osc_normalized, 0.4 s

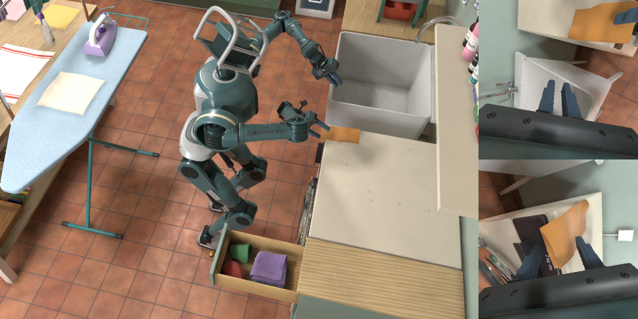R 450 110 852, 87 1 -50, 50 1 87, 60. L 475 252 1029, 70 -3 -72, -72 2 -70, 14. Base. Camera 399 -1351 2458, -14 60 -79, 97 23 0

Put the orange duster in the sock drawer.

[0.058, 0.000, 0.016, 0.000, 0.000, 0.000, -0.08, 0.000, 0.000, 0.000, 0.000, 0.000, 0.000, 0.75, 0.000, 0.000, 0.000]
